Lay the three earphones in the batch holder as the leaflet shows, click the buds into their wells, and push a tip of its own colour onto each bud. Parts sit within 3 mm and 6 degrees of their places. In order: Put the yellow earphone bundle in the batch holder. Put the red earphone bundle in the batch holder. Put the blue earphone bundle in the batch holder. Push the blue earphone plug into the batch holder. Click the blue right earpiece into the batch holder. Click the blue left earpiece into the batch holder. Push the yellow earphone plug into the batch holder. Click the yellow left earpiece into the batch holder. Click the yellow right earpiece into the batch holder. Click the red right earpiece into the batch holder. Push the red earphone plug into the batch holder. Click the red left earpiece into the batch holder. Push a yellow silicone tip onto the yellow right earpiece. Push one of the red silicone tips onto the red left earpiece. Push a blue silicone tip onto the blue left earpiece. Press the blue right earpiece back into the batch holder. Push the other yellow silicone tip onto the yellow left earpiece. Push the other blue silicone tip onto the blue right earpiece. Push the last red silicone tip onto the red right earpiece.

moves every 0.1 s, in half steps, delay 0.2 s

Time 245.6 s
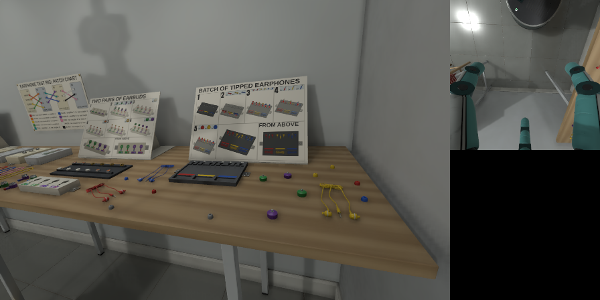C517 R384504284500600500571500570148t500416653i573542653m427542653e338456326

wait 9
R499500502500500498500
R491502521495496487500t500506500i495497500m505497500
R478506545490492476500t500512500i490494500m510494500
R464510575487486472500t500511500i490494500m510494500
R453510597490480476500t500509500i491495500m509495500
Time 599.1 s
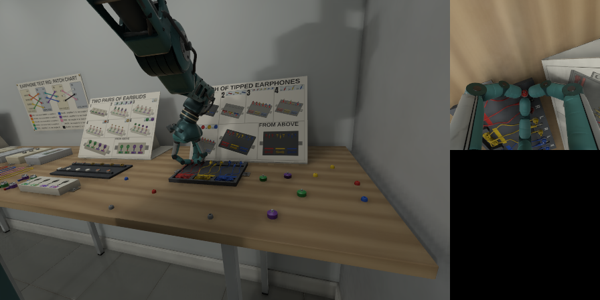C517 R465561416502599511592494538014t500484636i514508637m488507635e471480356

R500486500
hold
Rm499501501
hold
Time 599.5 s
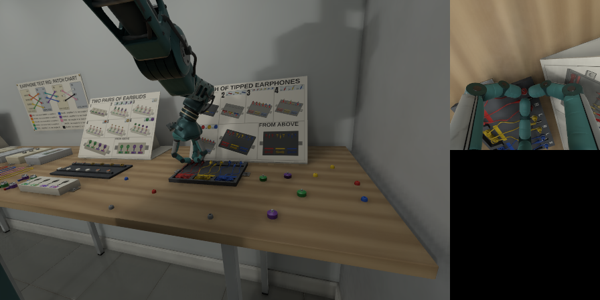C517 R465559417502599511592494538015t500484636i514508637m487507635e471482354

hold
R500484500499514502500
R500470498495530503500
R499472494493548506500
R498484492491560506500
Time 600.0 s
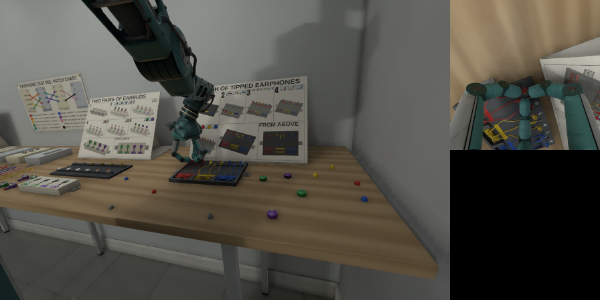C517 R465558417502599510594495535015t500484636i514508637m486508636e471483353

R498494490491562504500
R496496491493556504500
R496498491495546503500
R498500492494534501500
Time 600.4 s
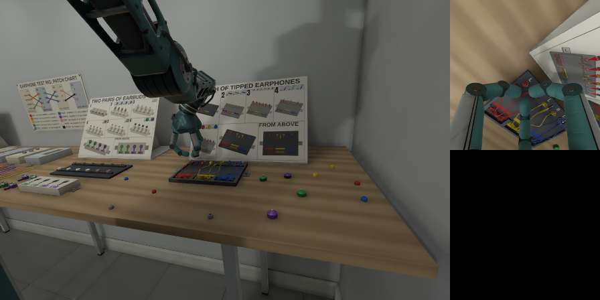C517 R465554415501600504600499497015t500484636i514508637m486508636e471490347

R499500496496518501500
hold
hold
hold
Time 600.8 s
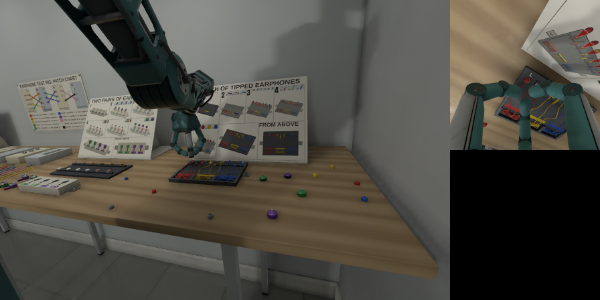C517 R464553413500600500596500472015t500484636i514508637m486508636e470495344

hold
R504514509t500501500m501500500
R506528517
R506530515
R504524507
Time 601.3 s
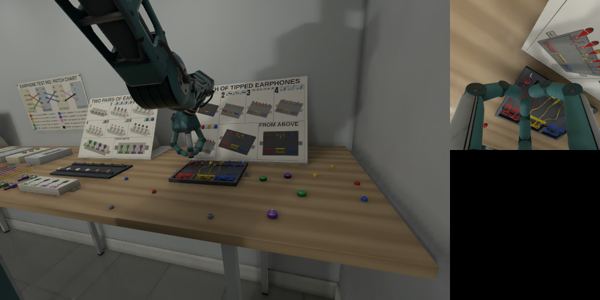C517 R465555415500600500596500472015t500484636i514508637m486508636e471492346

R500514502502500500500
hold
R500500498
hold
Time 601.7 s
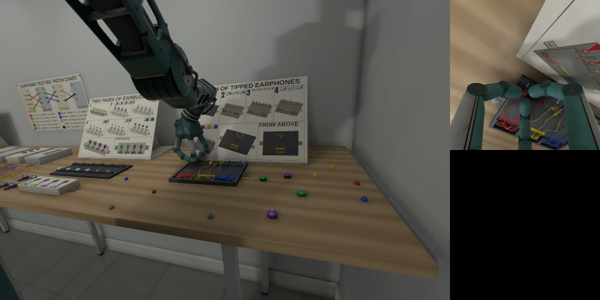C517 R465560416500600500596500472014t500485636i514508637m487508636e471491347

Rt500502500i497498499m502499500
Rt500505500i495497499m504498500
R500502500m504498500
Rt500504500i496498500m504498500
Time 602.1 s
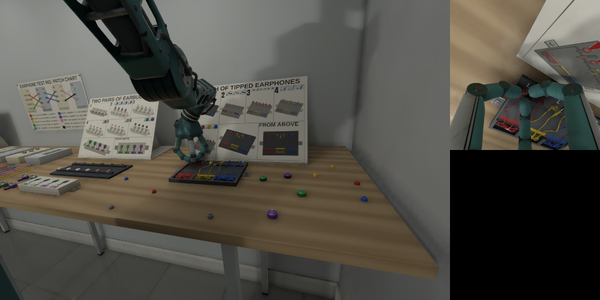C517 R465560416500600500596500472014t500485636i513508637m487507636e471491347

Rt500498500i496498500m504498500
Rt500498500i496498500m504498500
Ri501500500m504498500
Rt500502499i498499498m502499498
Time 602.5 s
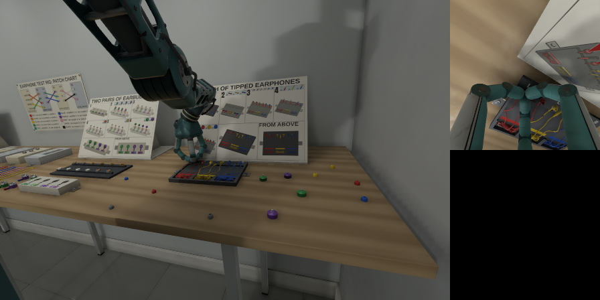C517 R465560416500600501596500472004t500489636i509505636m492505636e471491347

Rt500504498i496498496m504498496
hold
Ri496498498
Rt500503498
